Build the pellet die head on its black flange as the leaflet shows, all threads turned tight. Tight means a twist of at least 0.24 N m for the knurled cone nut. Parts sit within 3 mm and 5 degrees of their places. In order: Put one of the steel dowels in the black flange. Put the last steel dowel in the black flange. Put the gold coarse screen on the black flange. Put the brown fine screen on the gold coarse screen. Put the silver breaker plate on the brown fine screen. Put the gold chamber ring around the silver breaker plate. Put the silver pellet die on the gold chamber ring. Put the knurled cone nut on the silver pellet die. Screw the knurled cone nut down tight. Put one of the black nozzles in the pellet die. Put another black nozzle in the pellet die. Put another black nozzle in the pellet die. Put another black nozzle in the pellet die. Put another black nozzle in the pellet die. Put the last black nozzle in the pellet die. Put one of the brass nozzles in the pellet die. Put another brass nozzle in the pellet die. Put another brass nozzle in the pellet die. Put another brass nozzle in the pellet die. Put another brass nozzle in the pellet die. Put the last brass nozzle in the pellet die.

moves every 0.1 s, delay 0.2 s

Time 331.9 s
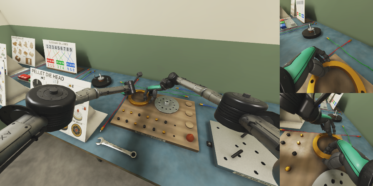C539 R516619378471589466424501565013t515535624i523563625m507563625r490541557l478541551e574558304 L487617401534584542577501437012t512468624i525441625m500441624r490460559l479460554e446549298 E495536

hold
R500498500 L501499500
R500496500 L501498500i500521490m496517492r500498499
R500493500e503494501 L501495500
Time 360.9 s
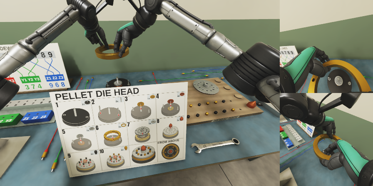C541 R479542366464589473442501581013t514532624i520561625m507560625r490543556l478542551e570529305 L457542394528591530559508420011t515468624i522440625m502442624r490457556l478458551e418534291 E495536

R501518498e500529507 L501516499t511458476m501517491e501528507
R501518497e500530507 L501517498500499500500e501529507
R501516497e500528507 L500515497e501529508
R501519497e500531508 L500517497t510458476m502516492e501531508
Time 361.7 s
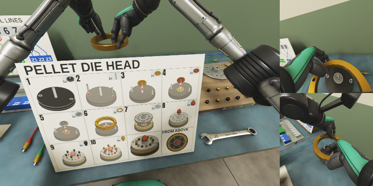C546 R480540358464589473442501582013t514532624i520561626m507560625r490543556l478542551e571534303 L458540386528591529559508420011t515468623i523440625m503442625r490457556l478458551e418540288 E495536

R500516497e496533509 L500514497e504533510
R500514496e495532510 L500511497e505532511
R501508496e494528509 L501505497e507527511
R501501496501500500500e495519506 L501498497501500500500e508519507
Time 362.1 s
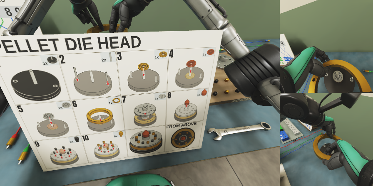C549 R480536353464589473442501582013t514532624i520561625m507560625r490543556l478542551e571536301 L458537381528591529559508420011t515468623i523440625m503442625r490457556l478458551e419542286 E495536

R501495495e496508502 L501492496502499500500e506509503
Re498501499 Le503501500
hold
Lt509459476m502516491
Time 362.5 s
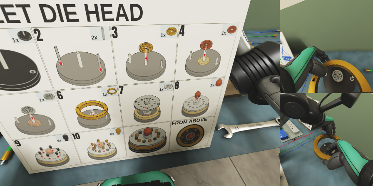C551 R481531348463589474442500582013t514532624i520561626m507560625r490543556l478542551e569537299 L459531376528591530559509419011t515468623i523440625m503442625r490457556l478458551e422543286 E495536

Rt510542476i499475488m498483491
Lm500517490e495495499
L501497499500500499500m497519489e487486497
Ri496476489m501484492 Le481478495
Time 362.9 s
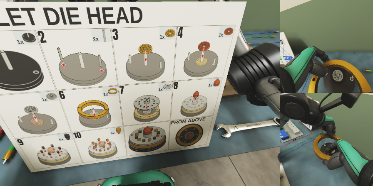C551 R481531348463589474442500582013t514532624i521561626m507560625r490543556l478542551e569537300 L459531377528591531559509420012t516468623i523440625m507442625r490457556l478458551e422544286 E495536

Lt508459477m500517491e480474493
L500497498500500500500e482474493
L500498499e483472492
Rt503543476 L500499499t507458476m495519489e485472492
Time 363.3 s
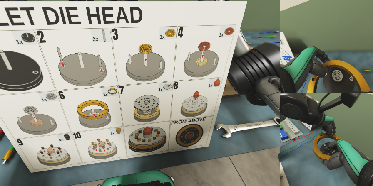C551 R481532349463589474443500582014t518531624i530560625m505560625r490543556l478542551e569537300 L459531377528591531559509420011t515468623i522441625m506442625r490457556l478458551e416536284 E495536

L500498499e488471492
Le491472492
L499498498e493474492
Le496483495
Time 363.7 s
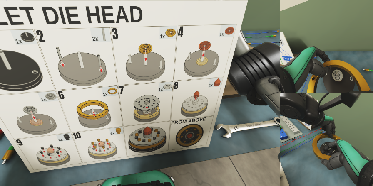C551 R481532349464589474443501582014t519531624i531560625m505560625r490543556l478542551e569537300 L459531376528591531559509420012t516468623i523441625m509442625r490457556l478458551e410525281 E495536

Rt504544475i489475488
hold
hold
hold
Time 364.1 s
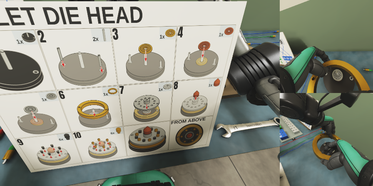C551 R481532349464590474443501582014t518531624i530560625m505560625r490543556l478542551e569537300 L459531376528591531559509420012t516468623i523441625m508442625r490457556l478458551e408519279 E495536

Re504495499 L500496498
Re510485499
Re516477498
Rt508542476i498474488e517474497
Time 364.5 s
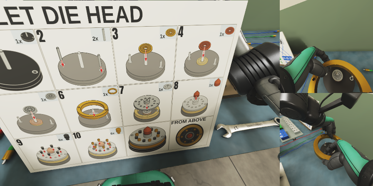C551 R481531348463589474442500582014t514532624i521561625m505560625r490543556l478542551e569537300 L459531377528591531559509420012t517468623i523440625m508442625r490457556l478458551e408519279 E495536

Re515473496
Re513472495
Re510471495
Re509473494
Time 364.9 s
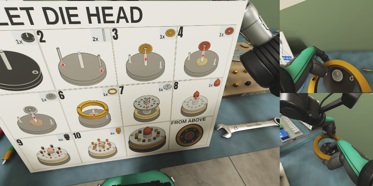C551 R481532348464589474442500582014t514532624i524561626m505560625r490543556l478542551e575528299 L459531377528591531559509420012t517468624i523441625m508442625r490457556l478458551e408519279 E495536

R501496498
Lt506458477i498517493
hold
hold
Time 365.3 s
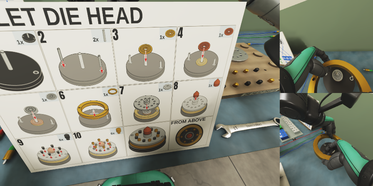C551 R481532349464589474442501582014t515532624i525561626m505560625r490543556l478542551e579519297 L459531377528591531559509420012t516468623i523441625m508442625r490457556l478458551e408519279 E495536

R500497499 L500497499
R500498501500499500500 L499498501
R499500505 L499501504
R499503508 L498503508500499500500
R498506512500498500500 L497505512
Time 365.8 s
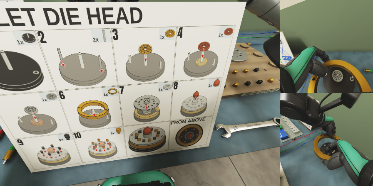C551 R480532350464589473442501582014t515532624i525561626m505560625r490543556l478542551e579519297 L458532378528591531559509420012t517468624i524441625m508442625r490457556l478458551e408519279 E495536

R498507516e490502502 L496507515500499500500
R497509518501498500500 L495509517
R497510519 L495510518501498500500
R497510516 L496509515
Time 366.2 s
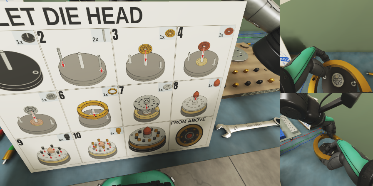C551 R479536354464589473441501581014t515532624i525561626m505560625r490543556l478542551e575520298 L457535382528591530560508420012t517468624i524441625m508442625r490457556l478458551e411520281 E495536

R498508512500499500500 L497507511
R499505507 L498504506
R499502502 L499502502501499500500
R500500499 L500499500
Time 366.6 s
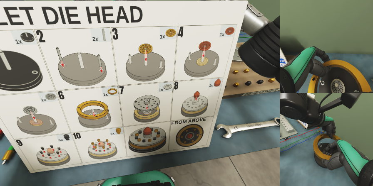C551 R478541362464589472440501580014t515532624i525561626m505560625r490543556l478542551e569522299 L455541390527591531561509421012t517468624i524440625m508442625r490457556l478458551e415522283 E495536

hold
R501496498i495473487m500483491 Lt505458476i497516493
hold
R501497498 L500496497
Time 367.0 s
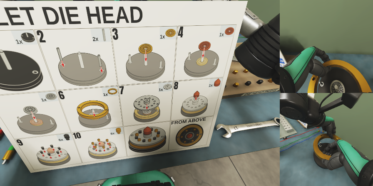C551 R478543363464589472440501580014t515532624i524561626m505560625r490543556l478542551e568523300 L455542391527591532562509422012t517468624i524441625m508442625r490457556l478458551e416523284 E495536

R501503498501499501500 L500501497501500501500
R501509498502499502500t508542477i498474488 L500506497502500501500
R501514498502499501500 L500511497502500501500
R500514498 L500512497e496504499
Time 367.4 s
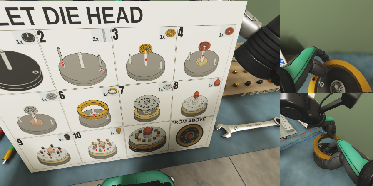C551 R478544363464589473439499579014t514532624i522561625m506560625r490543556l478542551e569524300 L455543391526591532562510422012t517468623i524440625m508442625r490457556l478458551e415523284 E495536

R500513498 L500512497e497503499
R501511498 L500510497e498503500
R501509498 L500509497e498505499
R501507498 L500507497e498504499
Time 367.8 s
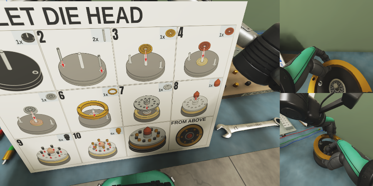C551 R478550363463589474439498579014t514532624i521561625m506560625r490543556l478542551e571527300 L455549391525591534562511422012t517468623i524440625m508442625r490457556l478458551e414526283 E495536

R501503498 L500502497e499502500
R501500498 L501499497e500501501
Le500499500
hold
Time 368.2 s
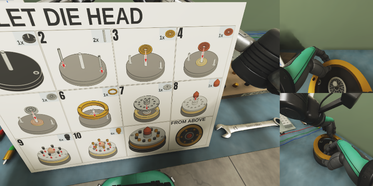C551 R478555363463589474439498579014t514532624i521561625m506560625r490543556l478542551e571530300 L455554391525591533562511422012t517468623i524440625m508442625r490457556l478458551e413528283 E495536

hold
R500502498 L500501497
R500506498 L500506498
R501510499 L500510498
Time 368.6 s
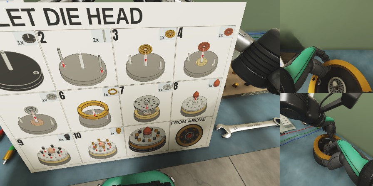C551 R478555363463589474439498579014t514532624i521561625m506560625r490543556l478542551e571530300 L455554391525591534562511422012t517468623i524440625m508442625r490457556l478458551e413528283 E495536

R501510499 L501509497
R501509498 L501507497
R501505498 L501505497
R501502498 L501501497
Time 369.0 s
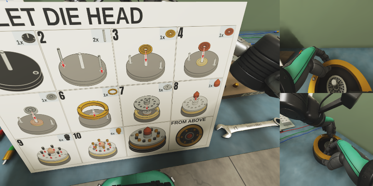C551 R478560363463589474439498579014t514532624i521561625m506560625r490543556l478542551e572532300 L455559391525591533562511422012t517467623i524440625m508441625r490457556l478458551e413530283 E495536

R501500498 L501499497
hold
hold
hold
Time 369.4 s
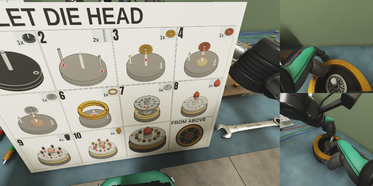C551 R478563363463589474439498579014t514532624i521561625m506560625r490543556l478542551e572534300 L455562391525591534562512422011t517467623i524440625m508441625r490457556l478458551e412531283 E495536

R500499497t503523491i500487495m500491496 L502498498t502477491i499508497m498511495
Rt500499500i500499500m500499500 L502497498t500499500i500501500m500501500
R501498497i500501500m500501500 Lt500501500i500499500m500499500
Rt500499500i499501500m500501500 Lt500501500i500499500m500499500
Rt500499500i499501500m500502500 Lt500501499i500498499m500499499
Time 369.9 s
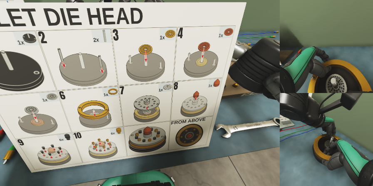C551 R478563364463589474439498579015t514531624i522562626m506561625r490543556l478542551e572534300 L455562391525591534562512422013t517468624i525439625m509440625r490457556l478458551e412532283 E495536

Rt500498499i499501499m500502499 Lt500502500i500498500m500499499
Rt501492500i501507499m500508499r500500503l500499503 Lt500508500i499492500m500492499r500502503l501502502
Rt501494500i502508499m500508499r500499504 Lt499507501i499491500m499491499r500503504l501503503
Rt501496501i503506500m500504500r500498507l501498506 Li499495500m498493500r500502506l500502505
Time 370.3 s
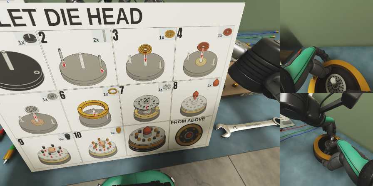C551 R478563363463589474439498579020t514529624i521565626m506564626r490543556l478542551e572534300 L455561391525591534562512422018t516470623i525436625m509437625r490457556l478458551e412532283 E495536

Ri502500500l500499504 Li500501500m498498500r500501505
Ri501497500r500501503l500500503 L499499499t499500500i500502500m499501500l500500503
Rr500500502l500500502 Lm499501500r500500502
R500498500r500500502 L500498500r500500502l501500502
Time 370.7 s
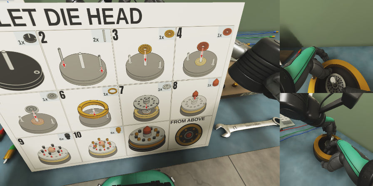C551 R478563363463589474439498579033t514523624i523572625m506570625r490541563l478540556e572534300 L455561391525591534562512422033t516477624i524429625m507429625r490460562l478461556e412532283 E495536

Rr500499502 L500498500r500500502
R500495500l501500501e501494500 L500494500r500500502l500500502
R500489499 L500489499
R500481500 L500481500l500500501e502489501
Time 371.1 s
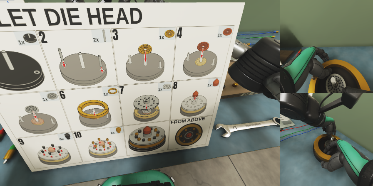C551 R478562363463589474439498579031t515523624i524570625m506570625r490541565l478540558e572534300 L455561391525591534562512422032t515477624i524430625m506430625r490460565l479461558e412532283 E495536

R500474499 L500474500
R501460495l500499501 L500460495
R502441487 L501441487
R504435472 L504435472e492474493
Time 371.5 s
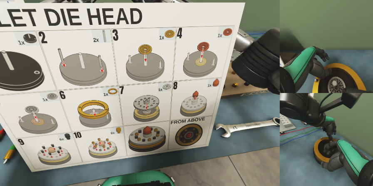C551 R478554363463589474439498579031t515523624i524570625m506570625r490540566l479540559e571530300 L455553391525591534562512422032t515477624i524430625m506430625r490460566l479461560e413528283 E495536

R507448452e527476490 L507448453e480478485
R507471453e529485490 L506471453e479488485
R504487473 L503487473
hold
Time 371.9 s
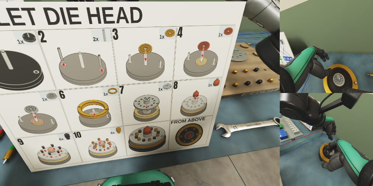C551 R480532350463590475439498579031t515523624i524570625m506570625r490540566l479539560e576520299 L457531378525590534562512422032t515477624i524430625m506430625r490460566l479461560e409519280 E495536

hold
R500500501
hold
L501498498
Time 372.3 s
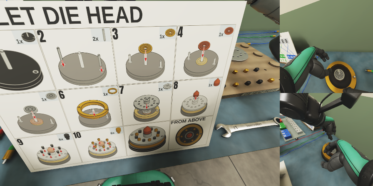C551 R480531346464589474439498579031t515523624i524570625m506570625r490540566l479539560e580518297 L457529374525591534562512422032t515477624i524430625m506430625r490460566l479461560e406518278 E495536

R500498498 L501498498
R500498498 L500498498
hold
R500498498
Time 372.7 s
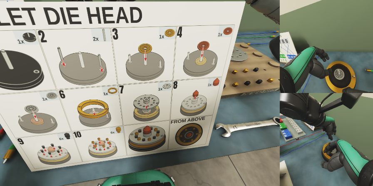C551 R480530346464589474439498579031t515523624i524570625m506570625r490540566l479539560e580518297 L458529374525591534562512422032t515477624i524430625m506430625r490460566l479461560e406518278 E495536

hold
hold
hold
R500496499 L500496499
R500491499e497502500 L501490499e504501501
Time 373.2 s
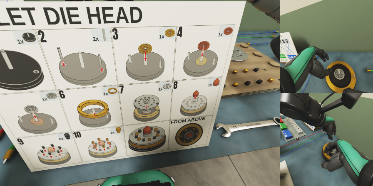C551 R480530345464589474439498579031t515523624i524570625m506570625r490540566l479539560e581518297 L457528373525591534562512422032t515477624i524430625m506430625r490460566l479461560e406518278 E495536

R500484498501500500500e494499499 L501482498501499500500e507498501
R500479498e493493496 L500478498e508493499
R501476498e492487495 L500475498e509488498
R500473499e491485495 L500472498e510486498
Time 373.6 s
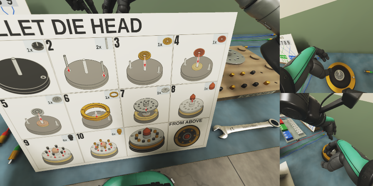C550 R480529346463589474439498579031t515523624i524570625m506570625r490540566l479539560e579521298 L457528374525591534562512422032t515477624i524430625m506430625r490460566l479461560e407520279 E495536

R500474500e491484495 L500474500e509485498
R500479500500500500500e493485495 L500479500e507485497
R500481500e495484494 L500481500e507484496
R500479500e494482494 L500479500e507482496
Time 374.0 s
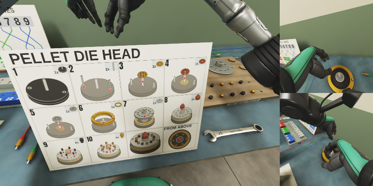C547 R480530351463590475439497579031t515523624i524570625m506570625r490540566l479539560e575526302 L457528379525590534562512423032t515477624i524430625m506430625r490460566l479461560e410526284 E495536

R500479500e494481494 L500479500e507482496
R500480500e494482494 L501479499e507483496
R500478500e494481494 L500478500e507482496
R500478500e494481494 L500478500e507481496
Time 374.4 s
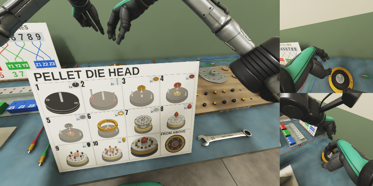C544 R479532356463590475439497579031t515523624i524570625m506570625r490540566l479539560e572529304 L456530383525591534562512423032t515477624i524430625m506430625r490460566l479461560e413529287 E495536

R500479500e494481494 L500479500e507481496
R500478500e494479494 L500478500e507480496
R500476500e494478495 L500476501e508479497
R500478500e494480495 L500478500e507481497
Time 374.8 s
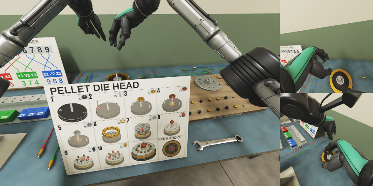C542 R479534361463590475439497579031t515523624i524570625m506570625r490540566l479539560e569534306 L456532388525591534562512423032t515477624i524430625m506430625r490460566l479461560e416534290 E495536

R500480500e494481495 L500480500e507482497
R500478501e494480495 L500479500e507481497
R500479500e494480496 L500478501e507480497
R500479500e494480496 L500479500e507481498
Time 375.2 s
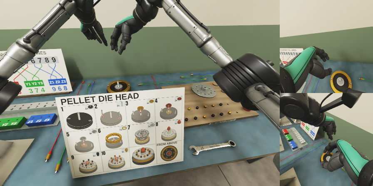C540 R479536365463590475439497579031t515523624i524570625m506570625r490540566l479539560e566536308 L455534392525591534562512423032t515477624i524430625m506430625r490460566l479461560e418537293 E495536

R500479500e493481496 L501478500e508482498
R500478501e493480496 L500478501e508482498
R500481501499500500500e493482496 L500480501e508483498
R500485500e494485497 L500485500e507487498
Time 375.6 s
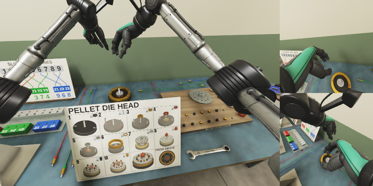C538 R478537367463590475439497579031t515523624i524570625m506570625r490540566l479539560e563536309 L455535395525591534562512423032t515477624i524430625m506430625r490460566l479461560e421538295 E495536

R500491500e495493498 L499491500e507494500
Re495499499 L500496500e505501501
Le505504502
R500498501 L500498501500500500500
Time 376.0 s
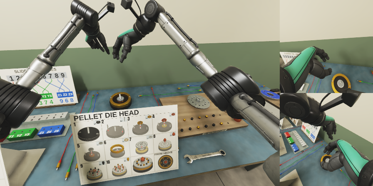C537 R478540370463589474438498579031t515523624i524570625m506570625r490540566l479539560e560540310 L455539398525591534562512423032t515477624i524430625m506430625r490460566l479461560e424542296 E495536

hold
hold
hold
Le494492499
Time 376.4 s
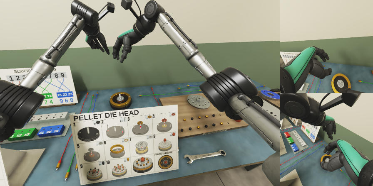C537 R478540370463589474439498579031t515523624i524570625m506570625r490540566l479539560e560541309 L455539398525591534562511423032t515477624i524430625m506430625r490460566l479461560e425543296 E495536

Le487484497
L500499500e484479495
L500500499e485477495
L500499499e487474495
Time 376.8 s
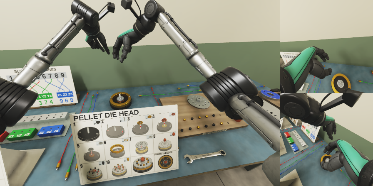C537 R478540370463589474438498579031t515523624i524570625m506570625r490540566l479539560e560540309 L455538398525591534562512423032t515477624i524430625m506430625r490460566l479461560e423540296 E495536

L499500499499500500500e489474494
Le491476495
Re500500500 Le493475494
L501499500500501500500e495474493
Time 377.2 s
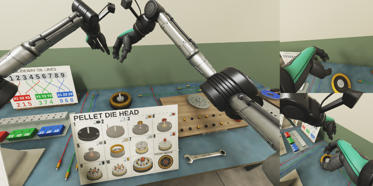C537 R478540370463589474438498579031t515523624i524570625m506570625r490540566l479539560e560540310 L455539398525591534563511423032t515477624i524430625m506430625r490460566l479461560e417530294 E495536

L500500499e497475494
L500499499e499476494
Le501474493
L500500499e502478494
